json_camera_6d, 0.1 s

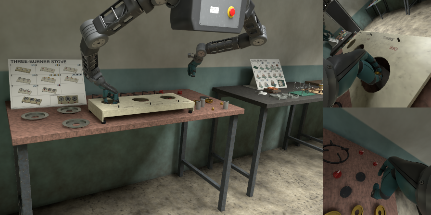R 206 -213 1947, -6 96 27, -25 -27 93, 16, tips 17 25 106, 17 69 107, 6 43 74, -10 41 66. L -291 -12 1575, -6 96 28, -98 -1 -18, 6, tips 16 -35 124, 23 -55 125, 6 -58 125, -11 -43 56. Base. Camera 490, 6 -96 -27
{"right": {"position": [0.206, -0.213, 1.947], "rotation": [-0.966, 0.011, -0.260, -0.253, -0.272, 0.929], "gripper": 0.016, "thumb": [0.017, 0.025, 0.106], "index": [0.017, 0.069, 0.107], "middle": [0.006, 0.043, 0.074], "ring": [-0.010, 0.041, 0.066]}, "left": {"position": [-0.291, -0.012, 1.575], "rotation": [0.170, 0.286, -0.943, -0.983, -0.011, -0.181], "gripper": 0.006, "thumb": [0.016, -0.035, 0.124], "index": [0.023, -0.055, 0.125], "middle": [0.006, -0.058, 0.125], "ring": [-0.011, -0.043, 0.056]}, "base": [0.000, 0.000, 0.000]}

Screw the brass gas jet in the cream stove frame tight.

{"right": {"position": [0.206, -0.214, 1.948], "rotation": [-0.966, 0.010, -0.260, -0.253, -0.272, 0.928], "gripper": 0.016, "thumb": [0.017, 0.026, 0.106], "index": [0.017, 0.069, 0.107], "middle": [0.006, 0.043, 0.074], "ring": [-0.010, 0.041, 0.066]}, "left": {"position": [-0.291, -0.014, 1.578], "rotation": [-0.311, 0.240, -0.920, -0.948, -0.150, 0.281], "gripper": 0.000, "thumb": [0.013, -0.049, 0.119], "index": [0.022, -0.050, 0.123], "middle": [0.006, -0.051, 0.122], "ring": [-0.011, -0.043, 0.056]}, "base": [0.000, 0.000, 0.000]}
